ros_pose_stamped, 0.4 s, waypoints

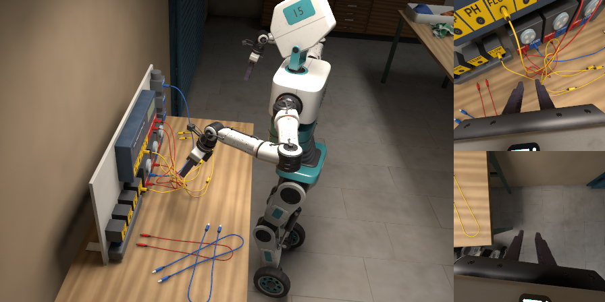R 415 -439 192, 25 3 -97, 10 -99 0, 32. L 373 481 188, 46 0 -89, -2 -100 -1, 32. Base. Camera -196 1679 1274, 25 -76 -59, -93 -35 6
right_pose: {position: {x: 0.4151, y: -0.4391, z: 0.1916}, orientation: {x: -0.991, y: -0.050, z: -0.125, w: 0.006}}
right_gripper: {position: 0.0320}
left_pose: {position: {x: 0.3725, y: 0.4806, z: 0.1876}, orientation: {x: -0.972, y: 0.013, z: -0.236, w: 0.004}}
left_gripper: {position: 0.0322}
base: {forward: 0.0000, left: 0.0000, turn_left: 0.000}

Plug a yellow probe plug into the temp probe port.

right_pose: {position: {x: 0.4150, y: -0.4394, z: 0.1911}, orientation: {x: -0.991, y: -0.049, z: -0.124, w: 0.006}}
left_pose: {position: {x: 0.3214, y: 0.3898, z: 0.1948}, orientation: {x: -0.976, y: 0.180, z: -0.124, w: -0.021}}
base: {forward: 0.0002, left: 0.0001, turn_left: -0.001}
